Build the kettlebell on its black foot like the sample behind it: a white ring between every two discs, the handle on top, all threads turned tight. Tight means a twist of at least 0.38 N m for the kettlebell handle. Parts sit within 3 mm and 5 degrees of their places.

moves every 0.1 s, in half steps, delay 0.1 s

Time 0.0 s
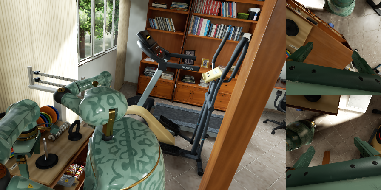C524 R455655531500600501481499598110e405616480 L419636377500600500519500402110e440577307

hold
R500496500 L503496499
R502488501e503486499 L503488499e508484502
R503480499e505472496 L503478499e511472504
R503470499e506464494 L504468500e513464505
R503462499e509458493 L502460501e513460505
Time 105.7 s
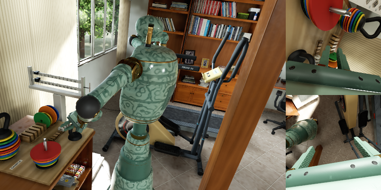C524 R554597680501600501536499593110e488554652 L405663474423563508437423495020e459589410

L433528590512518449500
L439542587510520448500
L447554582510522448500
L456568578510522448500
L467576571509522450500
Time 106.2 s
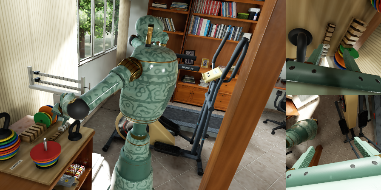C524 R554597680501600501536499593110e488554652 L386674501469591528406466505056e440604431

L479580562507522453500
L490580552506520459500
L500564535503514476500
L506544517501506491500
L505524503
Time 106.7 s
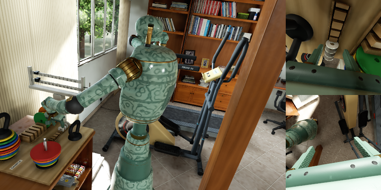C524 R554597680501600500536499593110e488554652 L381692516506593535402498521056e432614455

L503508499
hold
hold
hold
hold
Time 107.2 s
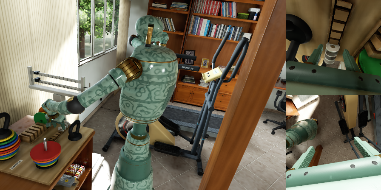C524 R554597680501600501536499593110e488554652 L382695516507593535402499521056e432615457

L502500497
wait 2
L500500500
hold
L500500500
L502506501
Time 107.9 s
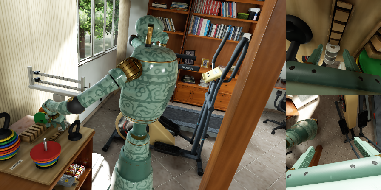C524 R554597680501600501536499593110e488554652 L382695516507593535402499521056e432615457

L501514505
L502524508
L503528511
L504524509
L501514505500500500500
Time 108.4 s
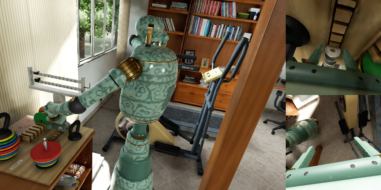C524 R554597680501600501536499593110e488554652 L382701518507593535402499521056e432617461

L501506503
hold
L500500500
L500500500500500500460
L500498500500500500460
L500498500500500500460
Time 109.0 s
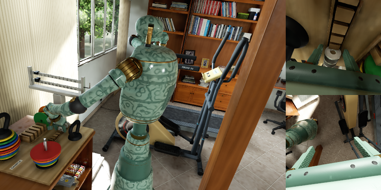C524 R554597680501600501536499593110e488554652 L382702519507593535402500521043e432618463

L500500500500500500490
L500500500500500500490
L500498500500500500490
hold
hold
L501500498
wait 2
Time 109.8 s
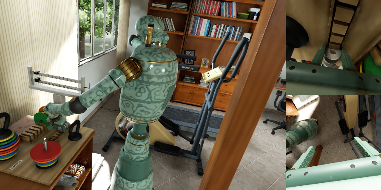C524 R554597680501600501536499593110e488554652 L382702519507593535402500521043e432618463

hold
L500484500
L501464498499502502500
L501442491493508508500
L501426482485514514500
L503420472478524522500
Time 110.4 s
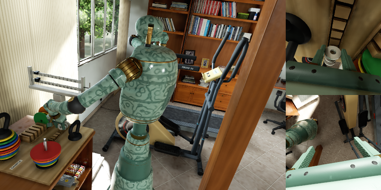C524 R554597680501600500536499593110e488554652 L382695518505594533403497523043e432615457

L501424463471530529500e488452449
L501430454467532532500
L503432448466532533500
L502434441467532536500
L504438435467532536500
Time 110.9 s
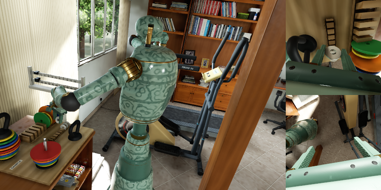C524 R554597680501600500536499593110e488554652 L383675507483598508416481551043e430603443

L507444430467530536500
L506450427467530536500
L507460421466528538500
L508468416465526540500
L507476414465524540500
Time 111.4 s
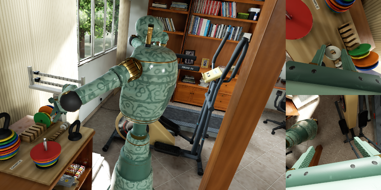C524 R554597680501600500536499593110e488554652 L384660488449585489442475578043e437595428

L510486413463524539500
L511496411463524539500
L512504409465522540500
L512512412466520538500
L514520418468518535500
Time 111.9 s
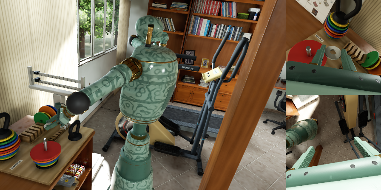C524 R554597680501600500536499593110e488554652 L387658463418554480469488594043e449589415

L512520437478512522500
L508516458489506510500
L503508479
hold
hold
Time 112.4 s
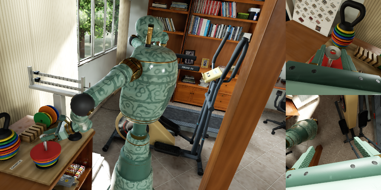C524 R554597679501600501536499593110e488554652 L389662448408535481479500598042e454588412

L500498500
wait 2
L502506501
L502516501
L502526501
L500534500
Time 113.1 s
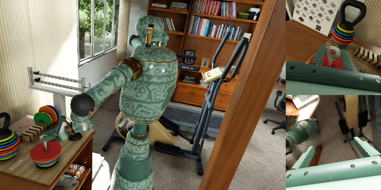C524 R554597680501600501536499593110e488554652 L390664448409535480479500598042e453590413

L500544500
L502554501
L503556499e488536523
L501552498
L500534500
